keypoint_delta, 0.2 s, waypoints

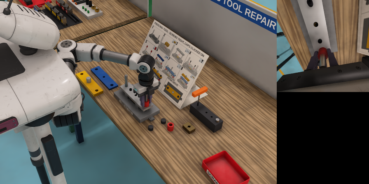R 29 1060 1132, 1 100 0, 82 -1 57, 29. Base. Camera 1140, 0 66 75, 100 1 0

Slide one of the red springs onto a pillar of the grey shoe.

R500500500481500487519500513
